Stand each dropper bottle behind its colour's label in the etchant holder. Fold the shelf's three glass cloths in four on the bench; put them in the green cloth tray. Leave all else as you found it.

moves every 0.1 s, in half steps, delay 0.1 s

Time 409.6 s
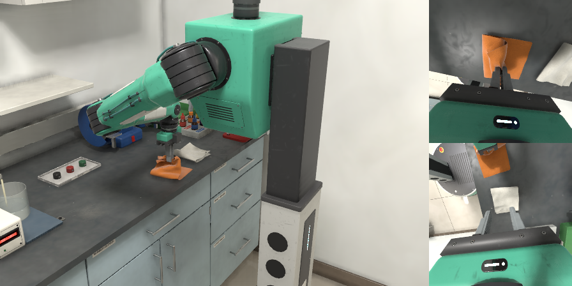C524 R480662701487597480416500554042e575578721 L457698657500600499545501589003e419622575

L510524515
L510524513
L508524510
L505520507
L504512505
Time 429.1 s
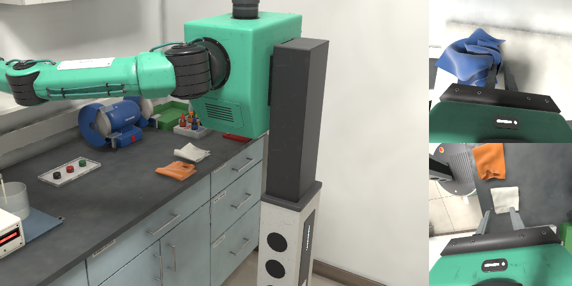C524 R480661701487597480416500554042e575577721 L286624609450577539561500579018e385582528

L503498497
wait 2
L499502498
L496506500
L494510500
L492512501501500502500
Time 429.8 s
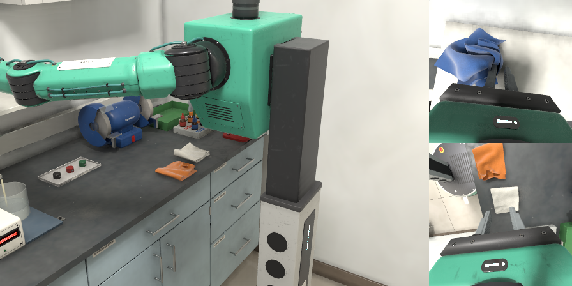C524 R480661701487597480416500554042e575577721 L285625609450577539561500579018e385582529

L494510502
L496506501
hold
hold
hold
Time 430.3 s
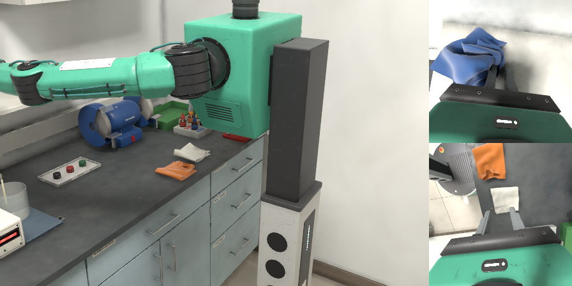C524 R480662701487597480416500554042e575577721 L283627610449577539562500579018e386583533

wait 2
L501500497500500500494
L499502496500500500489
hold
L502498495
hold
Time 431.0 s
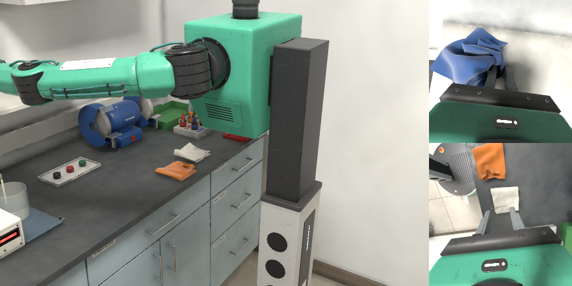C524 R480662701487597480416500554042e575577721 L283628610449577539561501579018e386583533

L503498497502500499495
hold
hold
hold
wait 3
L505494496
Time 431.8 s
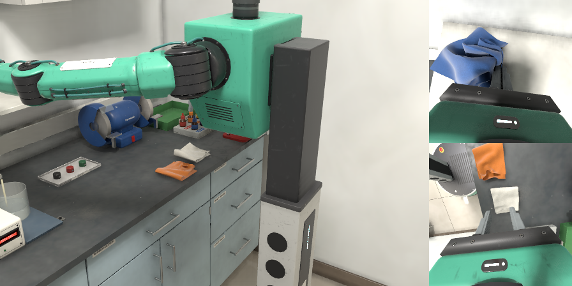C524 R480661701487597480416500554042e575577721 L283628610449576540561500579002e386583533

L505488496
L507482495
L509478494
L510476494
L513474495e499486492
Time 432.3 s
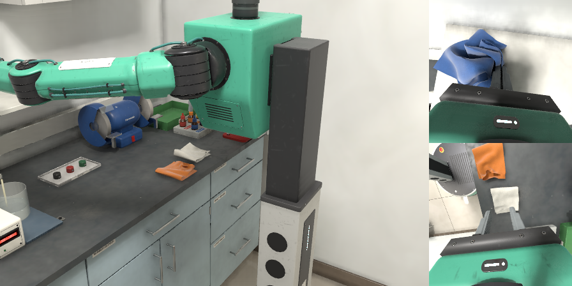C524 R480662701487597480416500554042e575577721 L284624610449576540561500579002e386582531

L518470491501500502500e494484481
L523464487503498503500e498490462
L528462483504498505500e496492457
L529460482504498505500e496490458
L530462484504498505500e498490462
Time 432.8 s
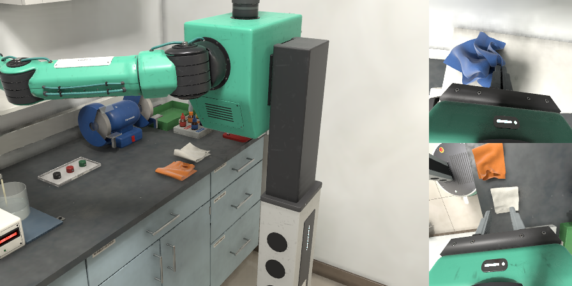C524 R480661701487597480416500554042e575577721 L289615607446574540560500580002e385579520

L528464484504498505500e499490466
L522472489503498503500
L516480491503498503500
L509490494
L503494497
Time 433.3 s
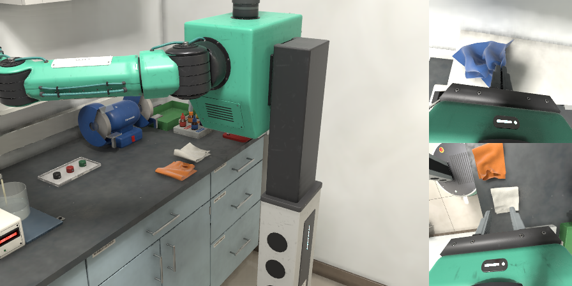C524 R480661701487597480416500554042e575577721 L295608604442571541558500581002e385576510

hold
hold
hold
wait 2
R495496493496500501500 L513486495
R489494489494500502497 L527470492503500503500
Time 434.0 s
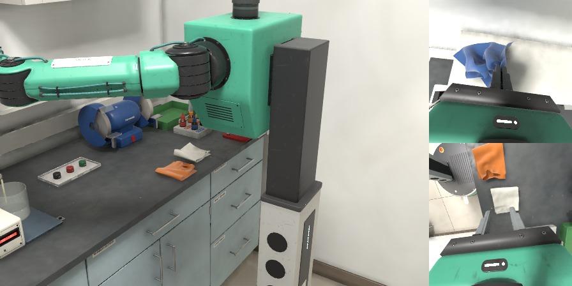C524 R480661701487597480416500554042e575577721 L295607604443571541558500581002e385576509

R485492484495500504500 L539454489504500505500
R481490480494500507500 L547446488504500505500
R480490478491500506500 L551442488504500505500
R479490480490500506500 L552444490504502505500
R477490481490500506500 L557448492501504502500e507476474
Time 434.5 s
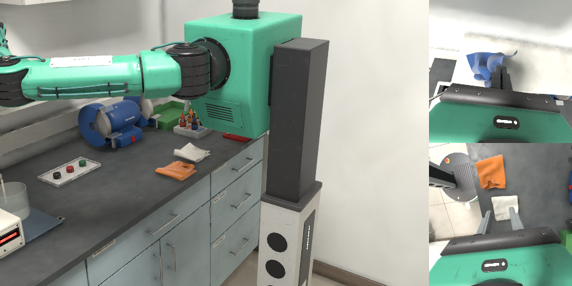C524 R475660696483595473416500554039e573577722 L307594602439566544558500581002e386573500

R479490480491500506500 L563454496497508499500
R479490480492500507500 L574458501493514494500
R479490480492502507500 L581464502489518489500
R479490480491502506500 L584468505488520485500
R481490480491500506500 L585468507488520485500
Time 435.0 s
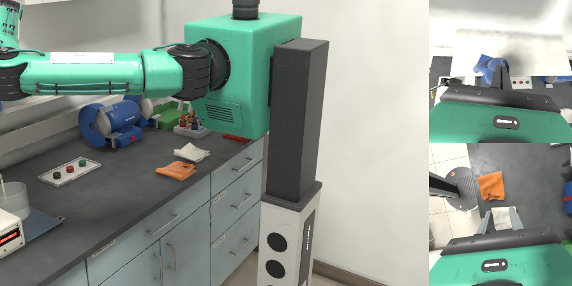C524 R469657691477591466416499554039e570579722 L326583602447571547567501574002e388567493

R479490480491500506500 L585476507489520487500
R479490480491500506500 L583484508487520488500e499480509
R479490480491500506500 L576494508485522489500
R479490480491500506500 L566502510486524491500
R479490480491502506500 L558510509484526491500
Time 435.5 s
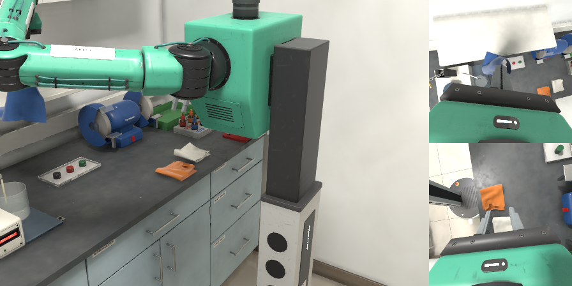C524 R463655686473587458416500554039e566580723 L348578605465582545580502559002e388562494

R479490480492502507500 L552514507484526493500
R481490480490500508500 L552516505484526493500
R481488480490500506500 L552520507483526494500
R479488480491500506500 L552522507483526496500
R479490480491500506500 L550524508483526496500
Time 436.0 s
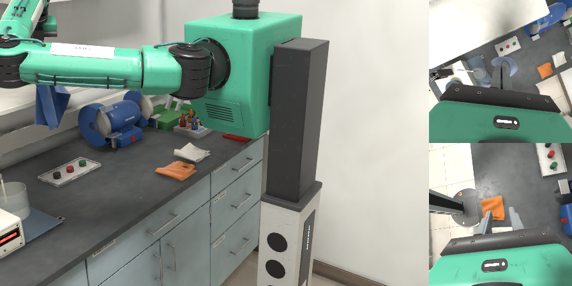C524 R457652681467581451416500555039e563582723 L362583608481590539593504537002e387561499

R479490480491500506500e481502501 L550524508483526494500e497498529
R479488480491500506500e481502501 L550524506484526493500e497494531
R479488480492502507500e481504501 L548524507484526493500
R481490480491502506500e483510500 L548524507483526496500
R481488480491500506500e483510500 L548526507483526496500
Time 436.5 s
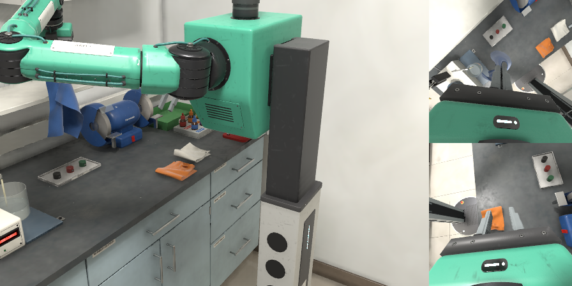C524 R450650676463575445417500555039e559582724 L375591611494596527599503512002e386561506

R479490480491500506500 L547528505483526496500
R479490480491500506500 L543526506486526497500
R479490480492500507500 L537524507489528500500
R479488480492502507500 L533522506492530501500
R481488480491502506497 L532524505493530503500
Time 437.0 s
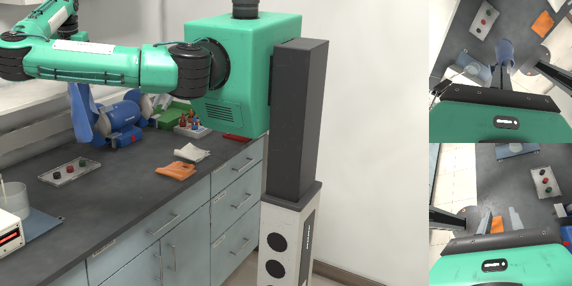C524 R444648671459567439417499555039e555585724 L387598613501599514599501486002e385562514

R481488480490500506500 L532524505493530503500
R479488480491500506500 L531524507493530503500
R479488480491500506500 L529526508493528503500
R479490480491500506500 L529526508493528503500
R479488480491502506500 L530526505493530503500
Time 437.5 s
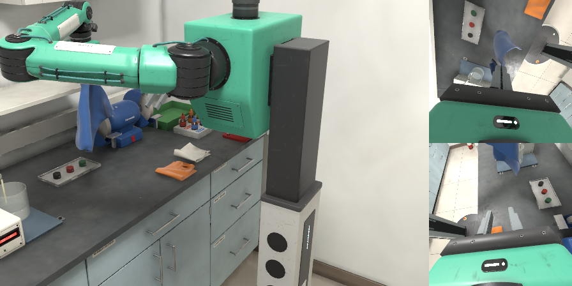C524 R438645666455560433417500556036e551589723 L395606616501600506591501459002e385564521

R481488480492502507500e482508498 L530524505493530503500
R486492482493500505500 L523518504493522503500
R491492488495500504500 L516512502496514501500
R495496493 L508506499498508501500
L503500497
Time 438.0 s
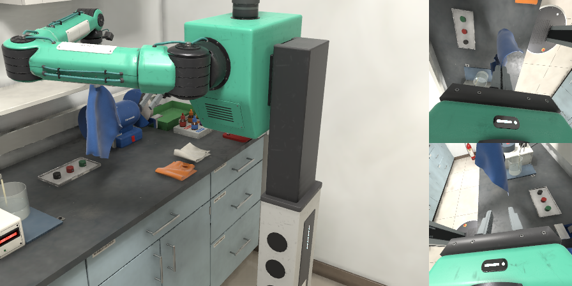C524 R434643663452553430417500556036e548591723 L400611618500600500580500440002e385566527

hold
hold
hold
hold
L499498498e501492502
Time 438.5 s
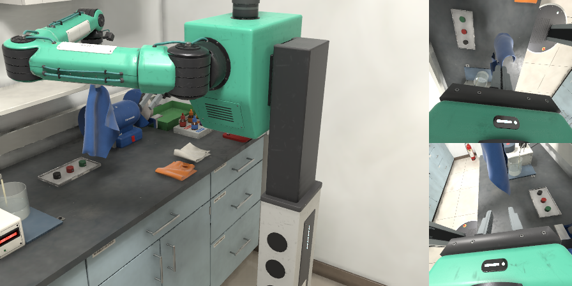C524 R434643662452553430417500556036e548591723 L401611618500600500580500440002e385566527

Le500496500
hold
hold
hold
hold
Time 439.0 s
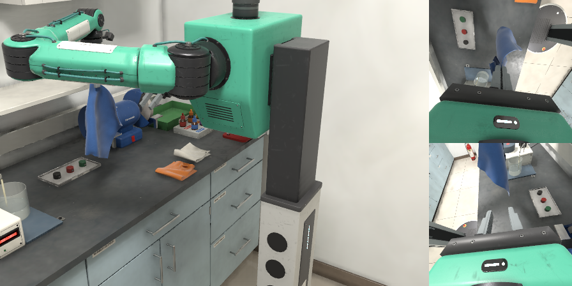C524 R434643662452553430417500556036e548591723 L400611618500600500580500440002e385566527

hold
hold
hold
hold
hold
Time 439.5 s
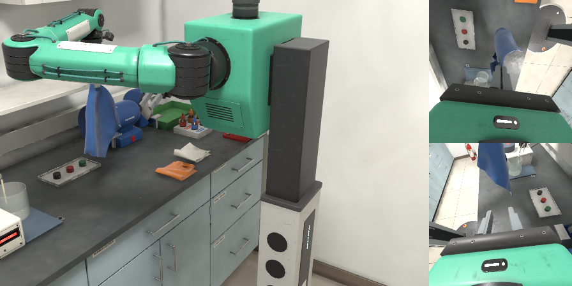C524 R434643662452553430417500556036e548591723 L400611618500600500580500440002e385566527

hold
hold
hold
hold
hold
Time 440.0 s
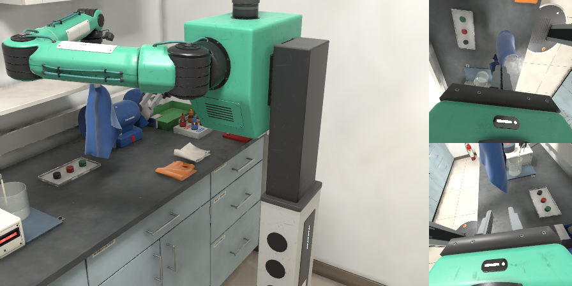C524 R434643662452553430417500556036e548591723 L400611618500600500580500440002e385566527

hold
hold
hold
hold
hold
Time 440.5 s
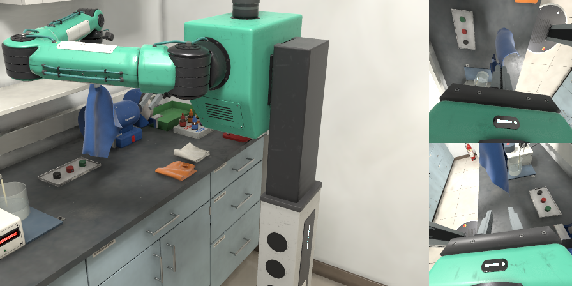C524 R434643662452553430417500556036e548591723 L400611618500600500580500440002e385566527

hold
hold
hold
hold
hold
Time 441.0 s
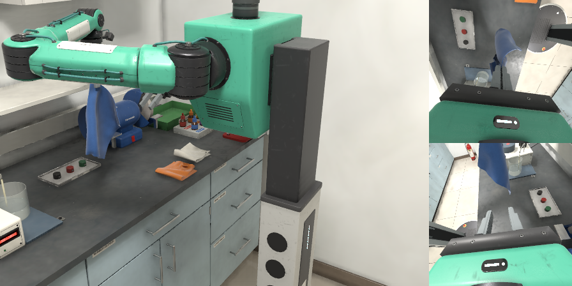C524 R434643662452553430417500556036e548591723 L400611618500600500580500440002e385566527

hold
hold
hold
hold
hold
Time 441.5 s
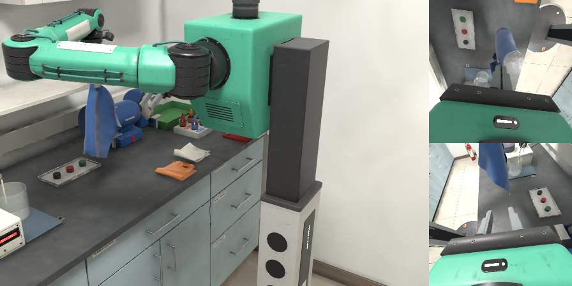C524 R434643662452553430417500556036e548591723 L400611618500600500580500440002e385566527

hold
hold
hold
hold
hold
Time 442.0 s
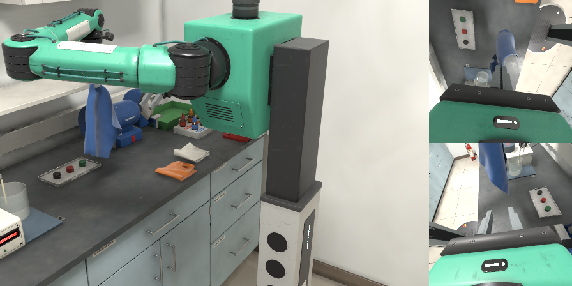C524 R434643662452553430417500556036e548591723 L400611618500600500580500440002e385566527

hold
hold
hold
hold
hold
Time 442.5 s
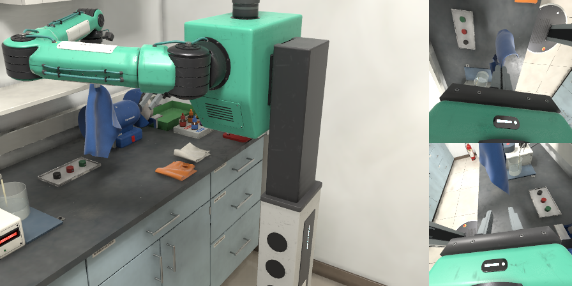C524 R434643662452553430417500556036e548591723 L400611618500600500580500440002e385566527

hold
hold
hold
hold
hold
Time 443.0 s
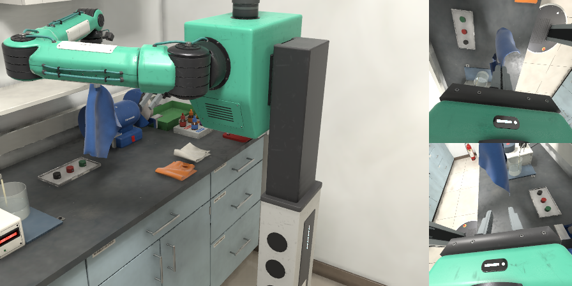C524 R434643662452553430417500556036e548591723 L400611618500600500580500440002e385566527

hold
hold
hold
hold
hold
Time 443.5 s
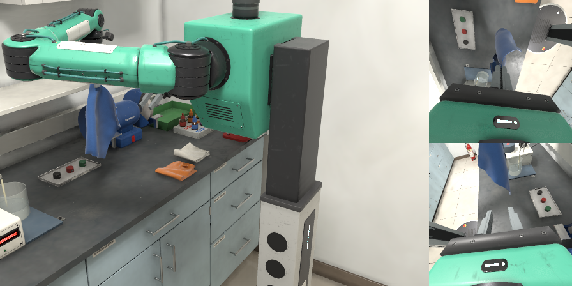C524 R434643662452553430417500556036e548591723 L400611618500600500580500440002e385566527

hold
hold
hold
hold
hold
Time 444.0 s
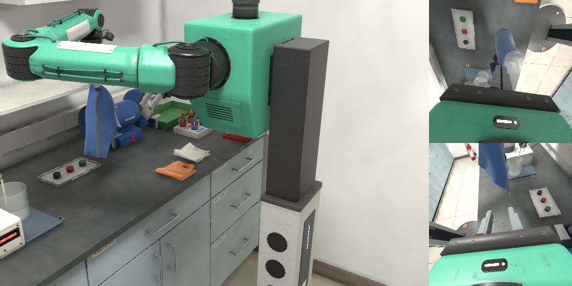C524 R434643662452553430417500556036e548591723 L400611618500600500580500440002e385566527

hold
hold
hold
hold
hold
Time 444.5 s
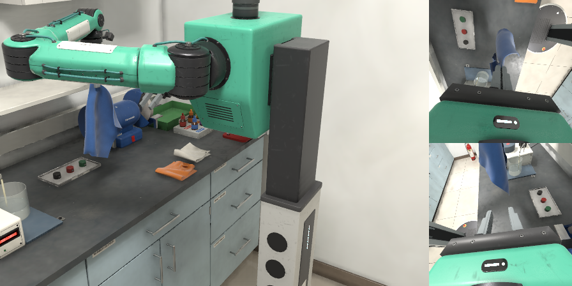C524 R434643662452553430417500556036e548591723 L400611618500600500580500440002e385566527

hold
R500496496 L503498497500494500500
R499494492500502500500 L503498497500484500500
R496492489500504500500 L505498496500476500500
R496492489500506500500 L507498495500472500500
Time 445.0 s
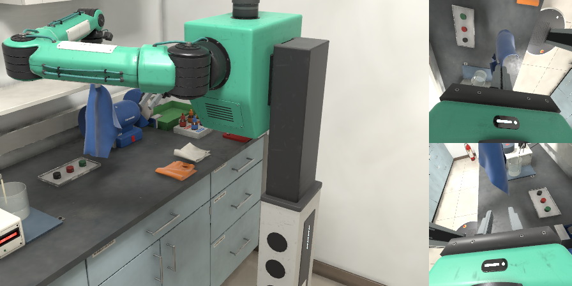C524 R433642662451553431418500557036e548591723 L401611618500600500585500447002e385566527

R497492488502506499500 L507498495500470500500
R497490488502506499500 L505498496500468500500
R495490487500506500500 L505500496500468500500
R495492487500506500500 L507500495500470500500
R496492489500508500500 L506498493500470500500e501496502
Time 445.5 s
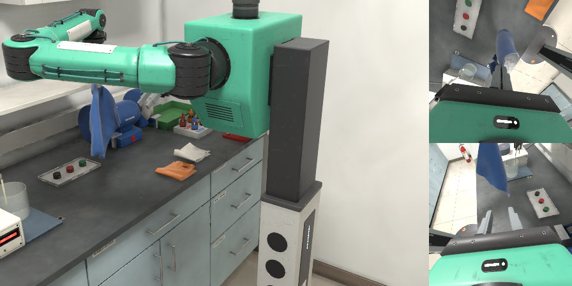C524 R432640659448554434421500562036e547589723 L402611618500600500597500474002e385566527

R497490488500506500500 L504498494500468500500e501494502
R497490488502506499500 L505498496502468499500
R495492487502506499500 L507498497502468499500
R495492487500506500500 L507498495500468500500
R496490489500506500500 L505498496500470500500
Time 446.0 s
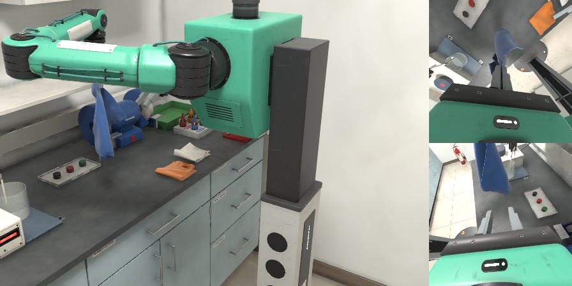C524 R430639656444554437425500567036e546587723 L403611617500600500600500505002e385565527

R497492488500506500500 L507498495500470500500
R497492488500506500500 L507498495500468500500
R497490486502506499500 L507498495500468500500
R495492487502506499500 L505498496500468500500e501492502
R496492489500506500500 L505498496500468500500
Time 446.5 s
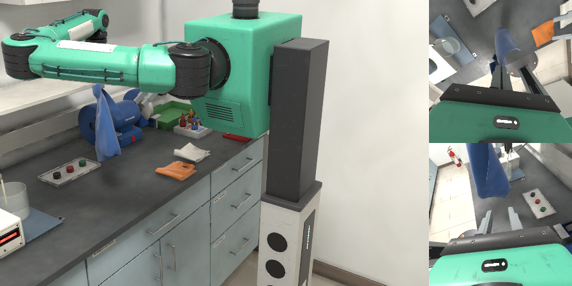C524 R429636654440554441430500571036e544583724 L405611617500600500594500534002e385565527

R497490488500506500500 L507498495500470500500
R497490488500506500500e483478500 L507498495500470500500
R495492487500506500500 L505498496500468500500
R495492487502506499500 L505498496500468500500
R497492488501506497500 L507498495500468500500
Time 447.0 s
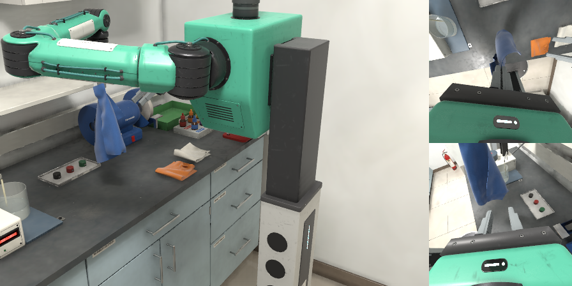C524 R428635651437554445434500575036e541578724 L406611616500600500579500561002e385563526

R497492488502508499500 L507498495500468500500
R497492486500508500500 L507498495500470500500
R497490486500506500500 L505498496500470500500
R497492488502506499500e481486497 L506500498501468502500
R497492488502506499500 L507500497501468502500e501494502
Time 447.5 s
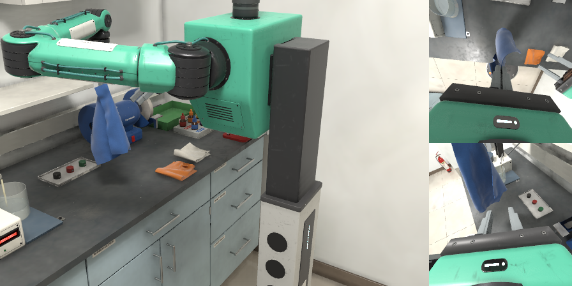C524 R426633649434555449439500579036e537572724 L407611616500600500557500582002e385563526

R497492486500506500500 L507498495500470500500
R497492486500506500500 L505496496500468500500
R497492486500506500500 L505498496500468500500
R495490487500506500500 L507498497500470500500
R496492489500506500500 L507498497500470500500
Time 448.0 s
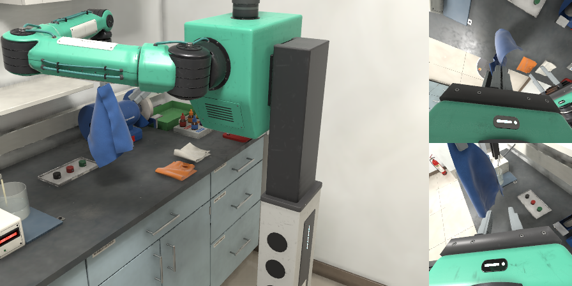C524 R425631646431555453444500583036e535574723 L408611615500600500530500595002e385562526

R497492488500506500500 L505498496502468499500
R497490488500506500500 L505498496502468499500
R497492486502506499500 L507498495500468500500
R496492489502506499500 L507498495500470500500
R497494493500506500500 L505500496500476500500
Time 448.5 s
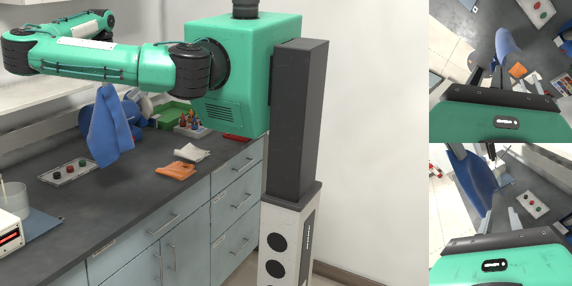C524 R423629643429556457448500586036e534579723 L410611615500600500500500600002e385562526

R500494494 L504498499500484500500
L504498499500492500500
R502498495 Le501494502
hold
hold
